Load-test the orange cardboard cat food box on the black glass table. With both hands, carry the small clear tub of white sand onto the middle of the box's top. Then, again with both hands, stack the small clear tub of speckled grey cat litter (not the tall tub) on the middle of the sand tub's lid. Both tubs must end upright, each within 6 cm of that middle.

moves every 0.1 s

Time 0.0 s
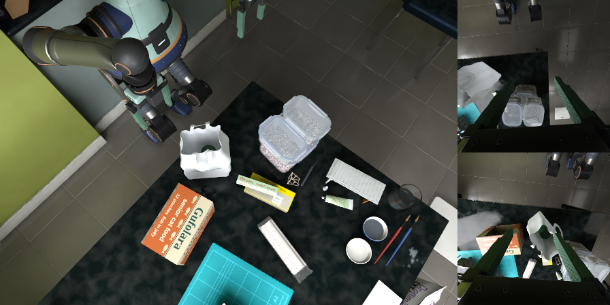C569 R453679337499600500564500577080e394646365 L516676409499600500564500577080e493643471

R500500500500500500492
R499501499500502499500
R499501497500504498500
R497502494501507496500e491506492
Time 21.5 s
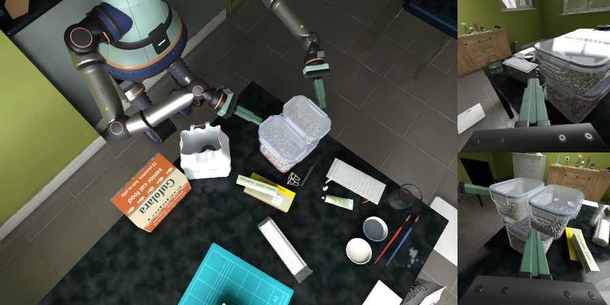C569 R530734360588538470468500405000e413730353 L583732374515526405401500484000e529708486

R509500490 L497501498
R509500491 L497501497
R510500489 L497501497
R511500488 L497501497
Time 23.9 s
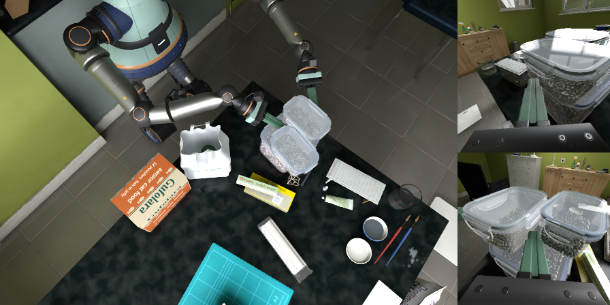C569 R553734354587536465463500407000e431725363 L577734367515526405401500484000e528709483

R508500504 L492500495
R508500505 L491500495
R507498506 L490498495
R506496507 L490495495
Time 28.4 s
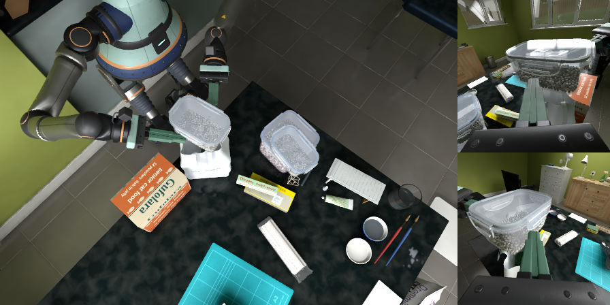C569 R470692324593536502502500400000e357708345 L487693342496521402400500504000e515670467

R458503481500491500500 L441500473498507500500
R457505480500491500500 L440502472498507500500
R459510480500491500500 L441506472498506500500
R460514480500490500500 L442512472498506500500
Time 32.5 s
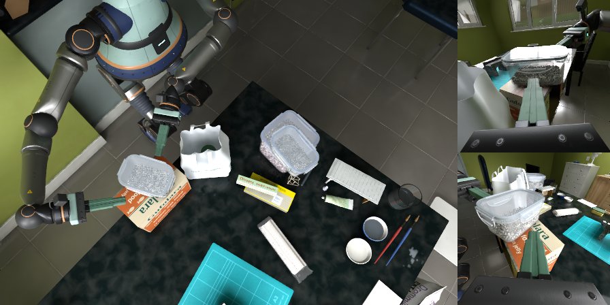C569 R426724291590536526528500404000e358712345 L446724326482518403402500519000e499703441

R501462504 L502462504
R506455507500502501500 L508456506500499500500
R511452510500503502500 L514453508500498500500
R518455514499503502500 L522455512500496500500
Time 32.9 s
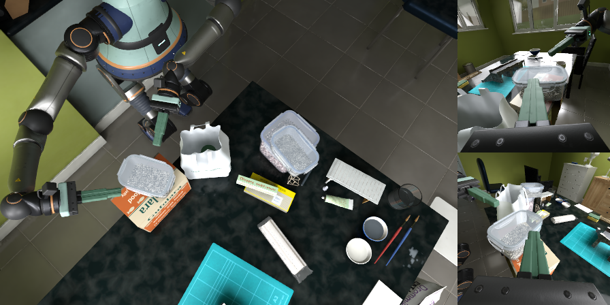C569 R428705294590538524525500403000e357707344 L449706328483518403402500517000e501687444

R526460518499504503500e498490500 L531460515500496500500
R533468521499506504500e496491501 L539469517500495500500
R537475523499506504500 L545476519501494500500
R540484523500506504500 L548485520501494500500
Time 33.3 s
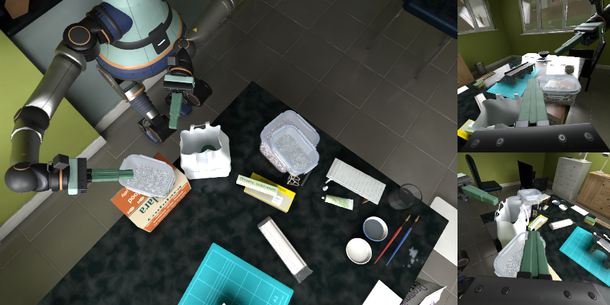C569 R441691302589543516518500402000e357704344 L465692336490518402400500510000e508674455

R543491524500507504500 L550490519500494500500
R544495523499507504500 L551496518500494500500
R544498522500507505500 L551498517501494500500
R546499521500507505500 L553501516501493500500
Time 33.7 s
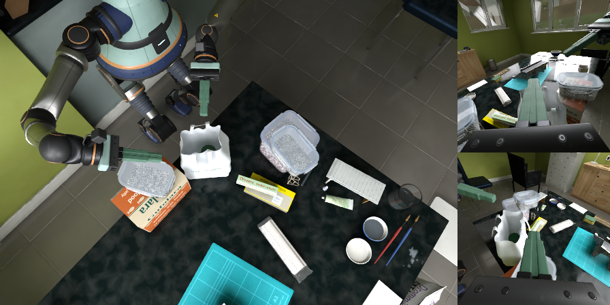C569 R460689312586550507508500400000e364703342 L487689344499518402400500501000e516671468

R546502519500507505500 L553503514501493500500
R546504517500507505500 L553505511501494500500
R546506515500507505500 L553506509500494500500
R548509513500506504500 L554509508500494500500
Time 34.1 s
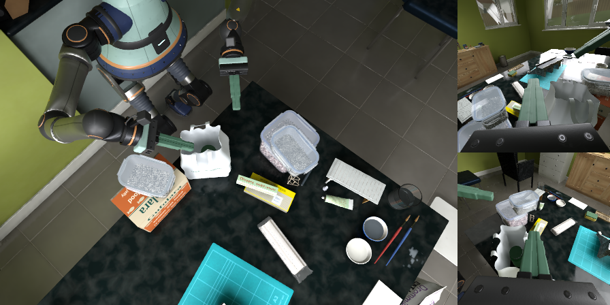C569 R477690319583556499499500400000e378701340 L507690348507519402400500492000e521672477

R547511510501506504500 L553511506501494500500
R546513508501506504500 L552512503501494500500
R546514507501506504500 L552515501500494500500
R546518505501506504500 L551519500500494500500
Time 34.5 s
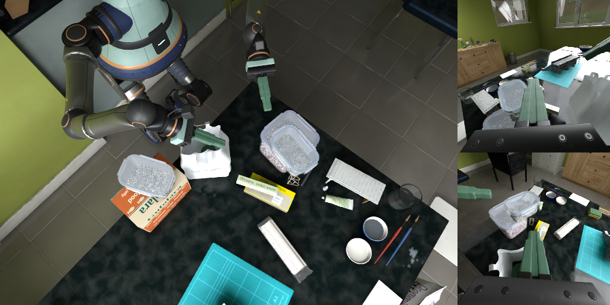C569 R500696324578562491489500401000e396699341 L533696351517520403402500483000e523675480

R545521503500506504500 L550520498501495500500
R545525502500506504500 L549524497501495500500
R542527501501505504500 L546526497500495500500
R539532500501504503500 L542532496500496500500
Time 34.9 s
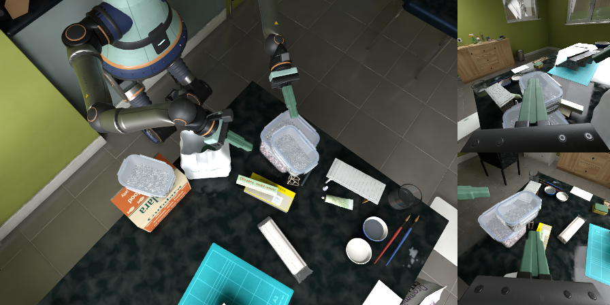C569 R520706325573567486481500402000e414698346 L554706350524521405403500476000e524682475

R533534499500504502500 L536533495500496500500
R525534498500503502500 L527533495
R517531497500502501500 L519530496500498500500
R511525496 L512524496
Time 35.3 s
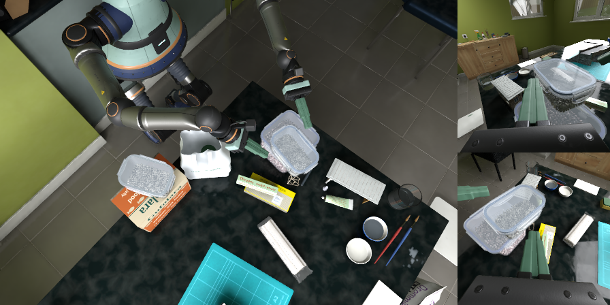C569 R531720324570569483476500403000e424701351 L566720348527521406404500472000e523694469

R506518497500501500500 L507518497500499500500
R503510499 L503509498
hold
hold
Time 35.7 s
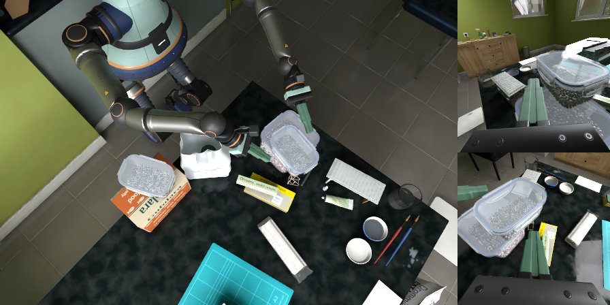C569 R533725323570569482476500403000e425703352 L568725347528521406404500471000e522698467

hold
R502504499 L500504498501500500500
R504509498 L500509496
R506513498 L500513493502499501500
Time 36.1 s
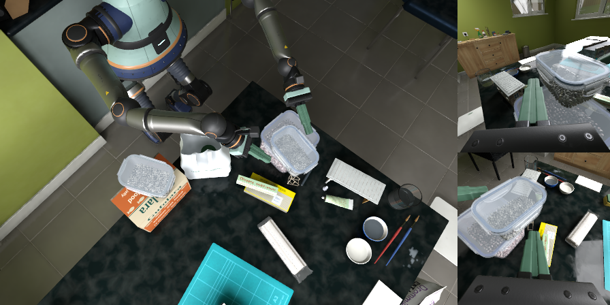C569 R534726323570569482476500403000e426704353 L568726346528521406404500471000e522699465

R508515498 L500515492502499501500
R510516498 L498514490502500500500
R511515498 L497516490502500500500
R511512500 L497512490
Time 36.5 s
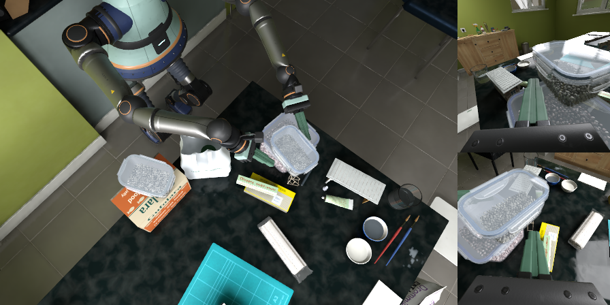C569 R538733322570569483476500403000e430705356 L567733342529525407404500471000e517702459

R510508501 L496507492
R508504502 L495504494
R507500504 L495502495
R506499504 L495500496
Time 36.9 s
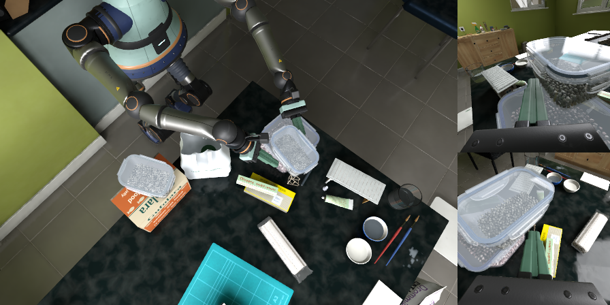C569 R541735323570569483476500403000e434705360 L565735339529525407404500470000e514704455

R506500504 L493499496
R506501504 L492499496
R508501506 L491499495
R507499507 L490498494
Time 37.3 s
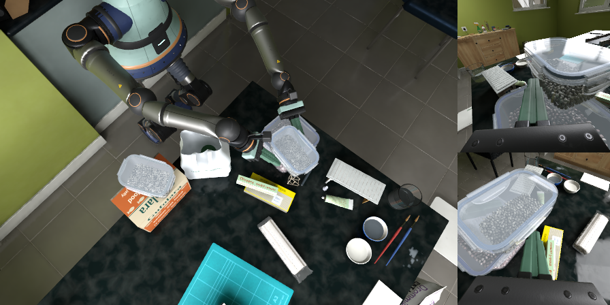C569 R543735323569569481475499403000e436704362 L564735338531525408405501469000e515703455

R506496508 L489496495500502501500
R505491509 L488491496
R504486510 L487487497
R502482512 L485484499
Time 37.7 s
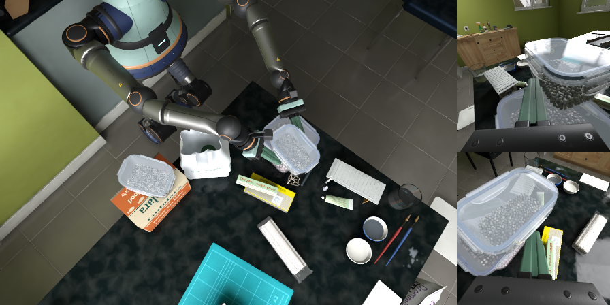C569 R543733324569570481474499403000e436702362 L564733339532525409405500467000e516700457

R500482513 L484483500
R502486512 L485488499
L487495496
hold
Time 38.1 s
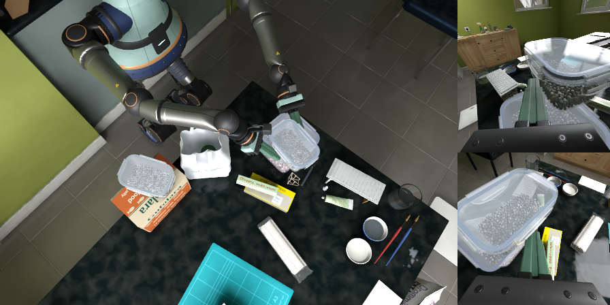C569 R542728325569570481474499403000e434701360 L563728341532526409406500467000e518696460

hold
hold
hold
R503490509 L486491496
R500481511501498499500 L483483499
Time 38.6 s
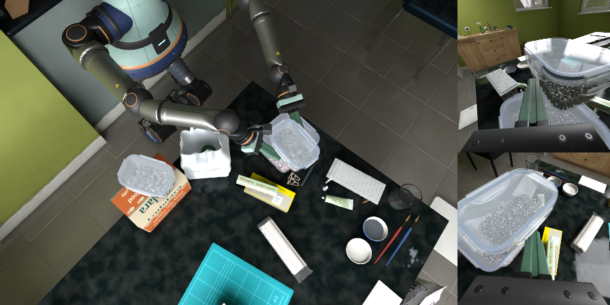C569 R542728325569570481474499403000e434701360 L563728341532526409406500467000e518695461

R495472513 L479473501499504500500
R491468514500497499500 L475469502499505500500
R484462513500496499500 L467463501499506500500e502471513
R477459512501495498500 L460460501499506500500e500470513
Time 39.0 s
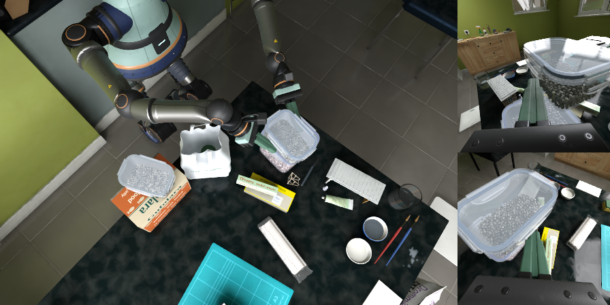C569 R535715328569570482476499403000e429697355 L556715343530525408405501469000e520685466

R470460510501493498500 L451461500499507501500e497469511
R464464507501492499500 L446465498499508501500e494471508
R459468504500492499500 L441470495499509500500e492475503
R456474501500492499500 L438475492499509500500e492482500
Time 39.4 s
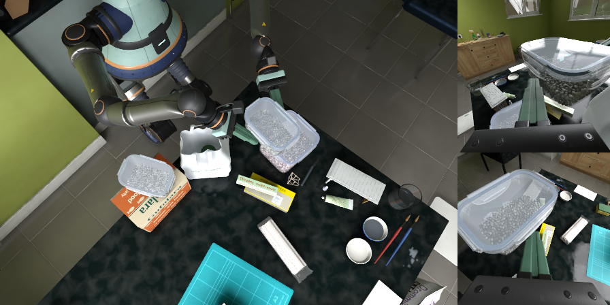C569 R519700328570570488483499401000e415694347 L539700345525524406403500474000e519673471

R454479498501491499500 L435479489499509500500e491486495
R453483495501490499500 L434483487499509500500e489489490
R453487493500490499500 L434488485499510500500e487492486
R453490491500490499500 L434490483499510500500e486494482
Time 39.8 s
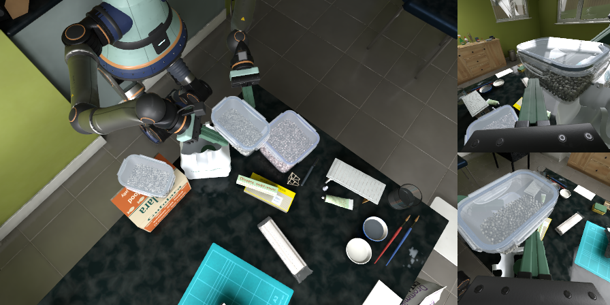C569 R497694324571570495494499400000e399694341 L515694341517524404401500483000e515669469

R454492490501489499500 L434493481499510500500e484496479
R454494489501489499500 L434494480499510500500e482498476
R455497488501490499500 L435497479499510500500e480501474
R455499487500490499500 L436498478499509500500e478502473
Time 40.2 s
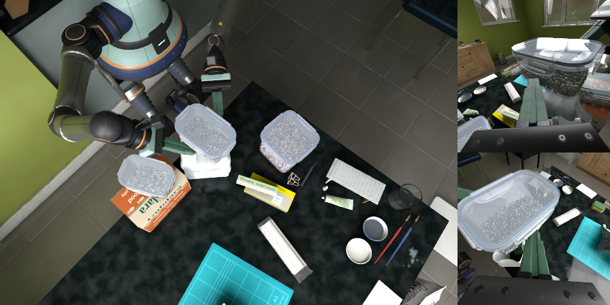C569 R475691316571570504506499400000e385696340 L492692334507523403400500493000e508667460

R456501486500489499500 L436500478499509500500e475503472
R457502486501489499500 L436502477499509500500e473506471
R457503485501489499500 L437504477499510501500e472509471
R458505486500489499500 L438506477499510501500e469510471
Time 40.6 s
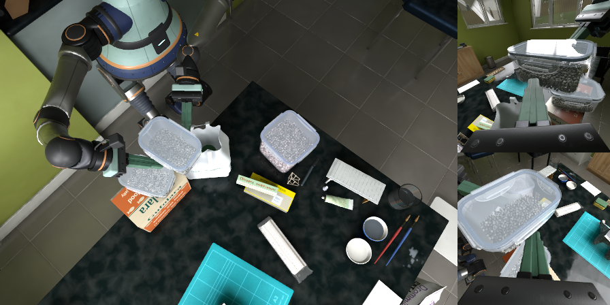C569 R454693306570570513518500402000e375696340 L469693326498522403400500503000e499669449

R461509486500489499500 L441510477499509500500e468513472
R465513488501490499500 L445514478499508500500e469517474
R476517492501491499500 L457518481499507500500e475521478
R485521495500492499500 L466522485499506500500e481523482
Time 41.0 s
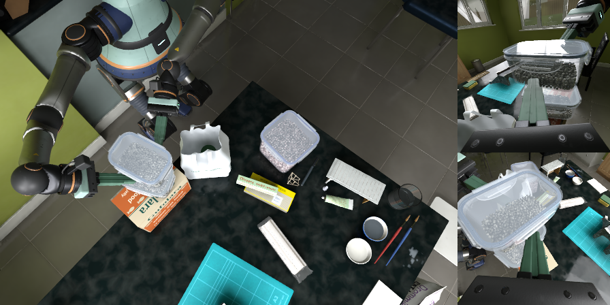C569 R437698298569570520529500404000e371696340 L450698318489521403401500511000e488675440

R497520500500494500500 L478521490500505500500e489521487
R504516504 L486518493500504500500e494518492
R507509507 L491510495
L491504496
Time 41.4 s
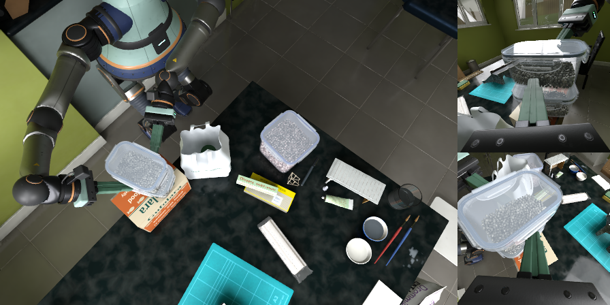C569 R435706296567571522531499405000e370698341 L447705316487521403401500514000e487682437

hold
hold
R508500508502496499500 L491501496
R509502508502494499500 L490503497500501500500
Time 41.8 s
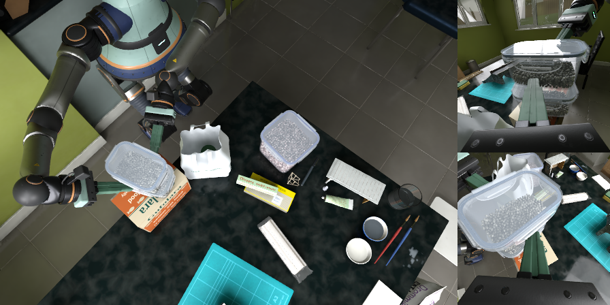C569 R435706296567571522532499405000e370698341 L447706316487521403401500514000e488682437

R511504508501494499500 L491505497
R512505509501495499500 L492506498
R511506509 L492507497
R509507509501496499500 L491507496
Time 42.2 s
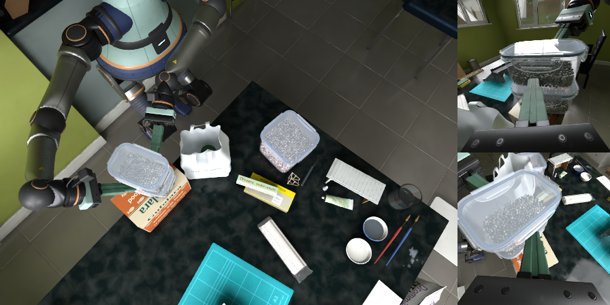C569 R436708296566571525535500406000e372698340 L447708317488521403401500513000e488684437

R507506509 L491507496
R507505508 L491505496
R506502505 L493502499
R505501501 L494501503
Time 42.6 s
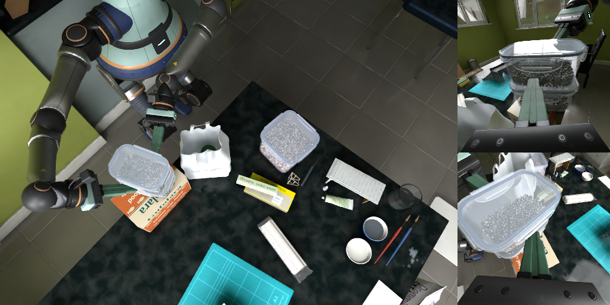C569 R436710296566570526537499407000e372699340 L446710318487521403401500513000e489686437

R503502496501498499500 L497501506500501501500
R500501493 L501501508
R498501494 L502501506500500500500
R500500498
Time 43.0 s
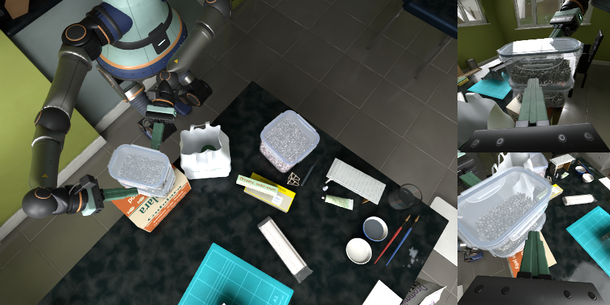C569 R437711294567569527538500408000e376697340 L446711320486521403401500514000e492687438

hold
hold
R494500495 L501499506
R488499491 L501498511
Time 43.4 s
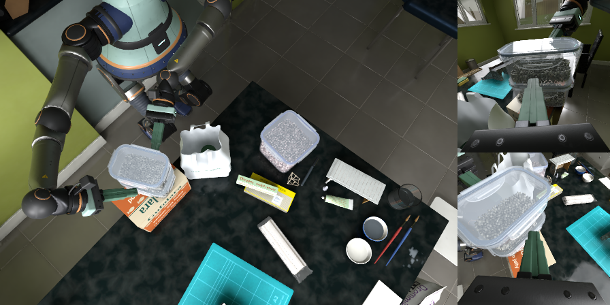C569 R436711293566570527538500408000e377696340 L446711321486521403401500514000e493686439

R485496492 L502496512
R484495494 L501495510
R482496494500503499500 L501493511
R481498495500507498500 L499493514
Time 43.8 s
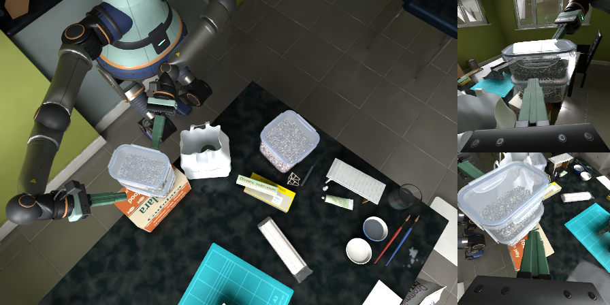C569 R429709290567569526537500407000e378692340 L447708326486521403401500514000e496684442

R476498494501510498500 L499492519
R471499494501513497540 L499490523
R468505497501515495540 L505489527
R467511501500516494540 L509488530500499500540
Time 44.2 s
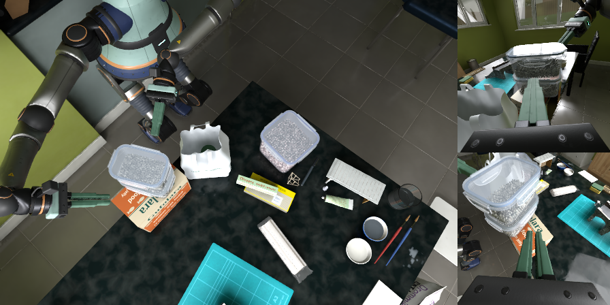C569 R417710288574565514519500402009e360700343 L447704336486521403401500514000e502680447

R475512504499516494540 L514489530501496500540
R483512507499516494540 L518489529502493500540
R487515509499516493540 L521491528503490501540
R487519510499516493536 L524492527504487501540
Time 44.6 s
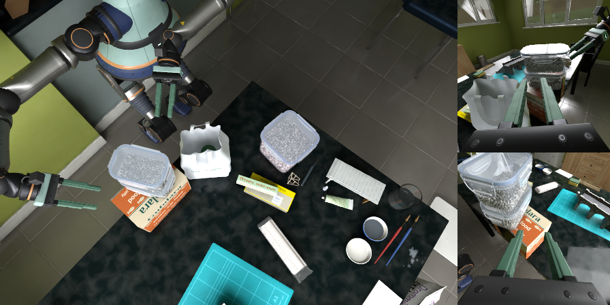C569 R409716290581559494495497400045e334694359 L454700349495523403400499504030e508673456

R485522510499517493500 L526491529504487501540
R485523510499517493500 L527490530504487500540
R487523511499517493500 L528490531504487500532
R489523510499517494500 L528491530504488501500
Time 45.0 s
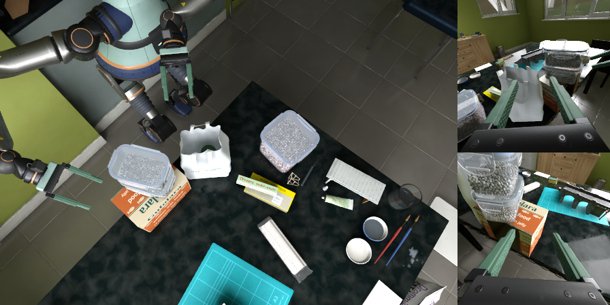C569 R403726295582550472469498405072e322685375 L466696362514529405401499485066e511665465

R491525509499516494500 L528491530504488501500
R495529508498515494500 L527491529504488501500
R502535508498514494500 L524491527504489500500
R508539507497513495500 L522492525503491500500
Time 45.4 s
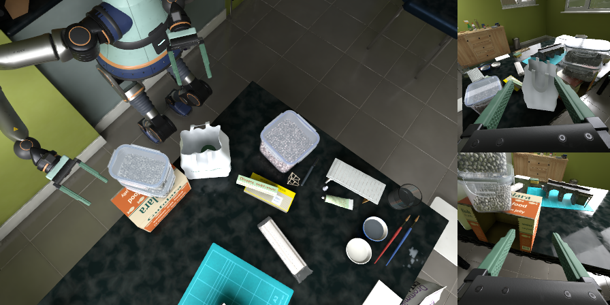C569 R401738299578541453448500414072e317690383 L477692375529534411405499469080e513660475

R511538505497511496500 L520494521503492500500
R511531503498509497500 L516495517502493500500
R509525502499507498500 L512495513502494500500
R507517501499505499500 L509497510501496501500
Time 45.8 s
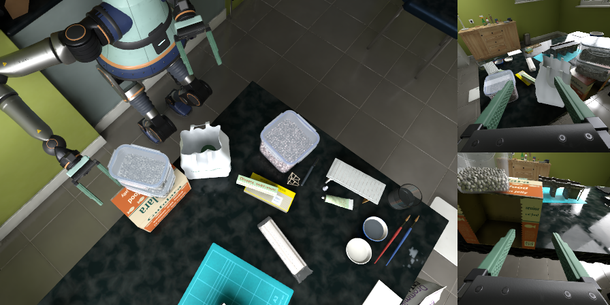C569 R406752301573535441437500423072e316704384 L484690382538537415409500459080e514657481

R503509501 L504499505
L501500502
R499501500500500500500
hold
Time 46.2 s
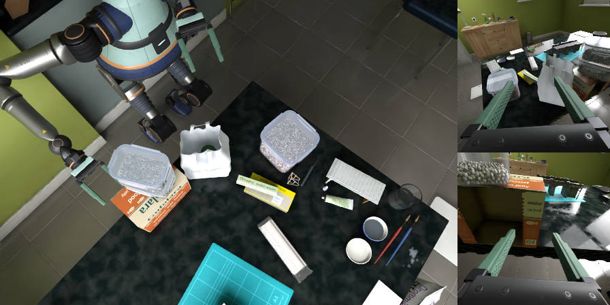C569 R407754301571534439435500424072e316707384 L485689384539537416409499458080e514657483

hold
R505502496
R511505492
R516506488
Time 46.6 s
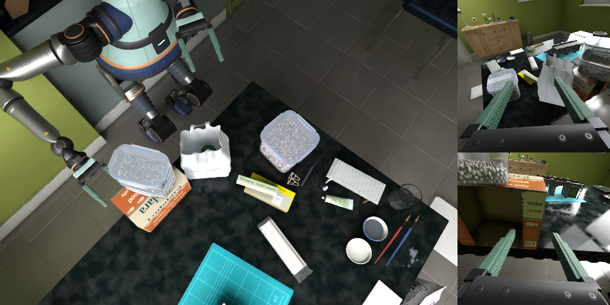C569 R409755299571534439435500424072e317709381 L486689384539537416409499458080e514657483

R518506486
R519504485
R518502485
R516501487
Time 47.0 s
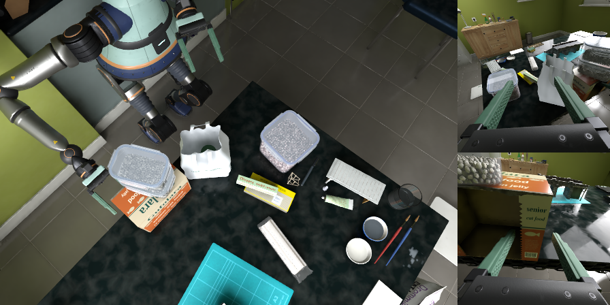C569 R417757293572534439435500424072e323710372 L486689384539537416409500458080e514657483

R512500490
R506500495
hold
R500500500
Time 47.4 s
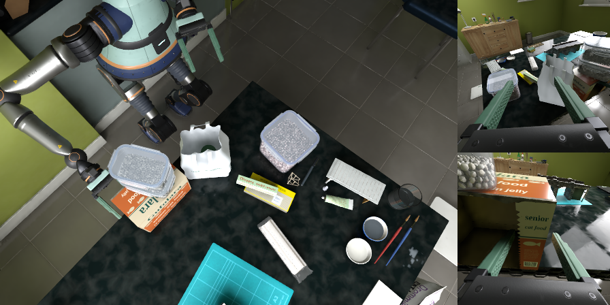C569 R420757291571535439435500424072e325710369 L486689384539537416409500458080e514657483

R500500500500500500460
R500500500500500500460
R500500500500500500460
R500500500500500500460
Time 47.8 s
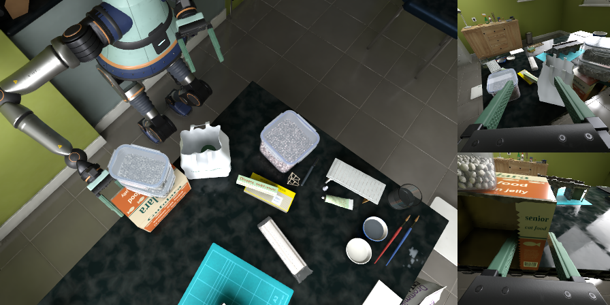C569 R420757291571535439435500424050e325710368 L486689384539537416409499458080e514657483

R500500500500500500460
R500500500500500500460
hold
hold
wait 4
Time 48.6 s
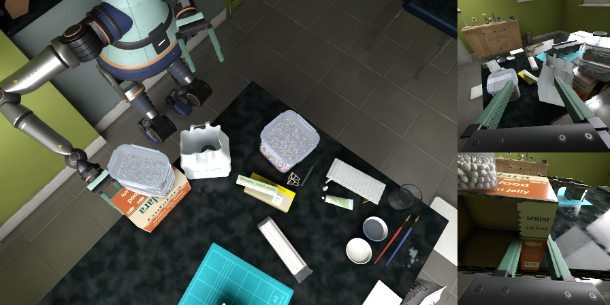C569 R420757291572535439435500424037e325710368 L486689384539537416409499458080e514657483

Re501496498
hold
Re501496498
Re501495498
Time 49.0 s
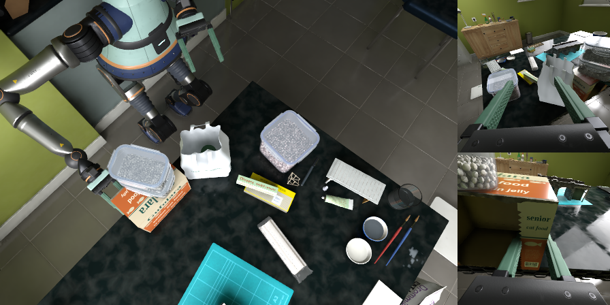C569 R420757291571535439435500424037e326709368 L486689384539537416409499458080e514657483

Re502495497
R500500499e502495497
R500500500500500499500e502495497
Re502492496
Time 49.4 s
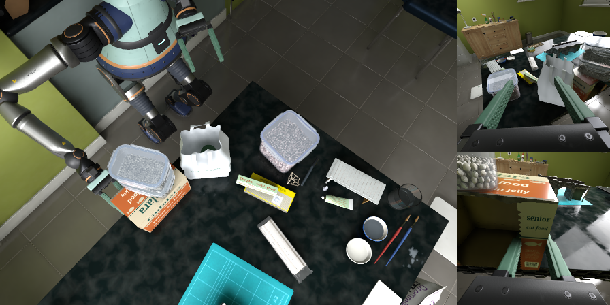C569 R420757291571535439435500424037e326706367 L486689384539537416409499458080e514657483

hold
R501500500e502495497
Re503492495
hold
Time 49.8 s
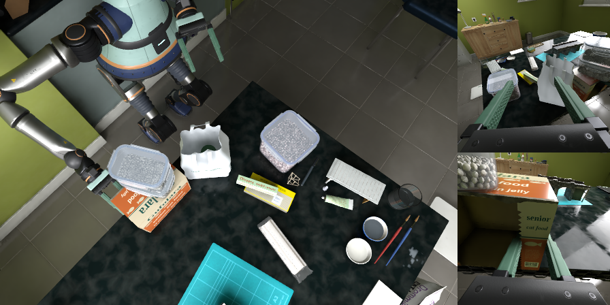C569 R420757290571535439435500424037e327703365 L486689384539537416409499458080e514657483

Re502494496
Re504491495 Le500499501
hold
R503500499e504495496 Le500500501
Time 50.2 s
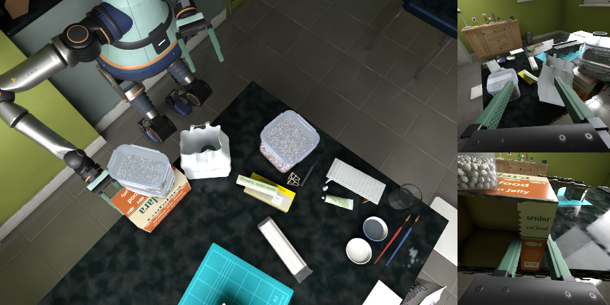C569 R420757290571535439435499424037e328700364 L486689384539537416409500458080e514657483

R505500496e505497494
R507500493500499499500e507501493
R508500490
R510500488500499499500
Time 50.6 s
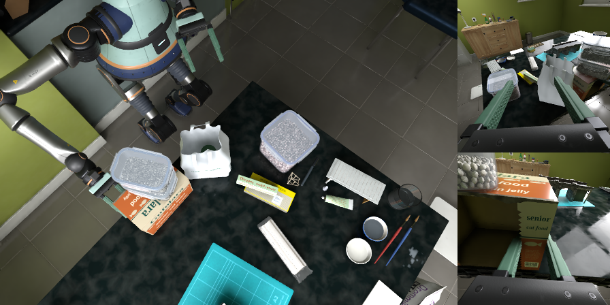C569 R422757288572535440436499423037e330700362 L486689384539537416409500458080e514657483

R512500485500498499500
R514500483500498499500
R515500482500498499500
R517500480500498499500
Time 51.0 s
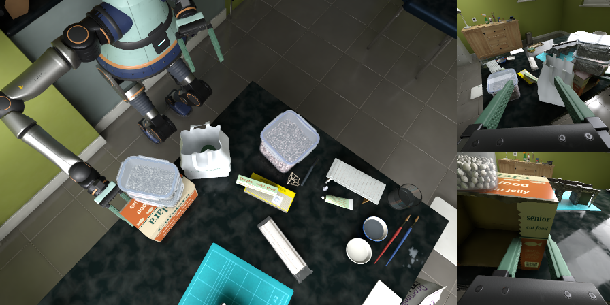C569 R428757281574535443439499420037e336702356 L485689384539537416409499458080e514657483

R518500480501497499500
R518501479501497499500
R517501479501497499500
R518501480501498499500
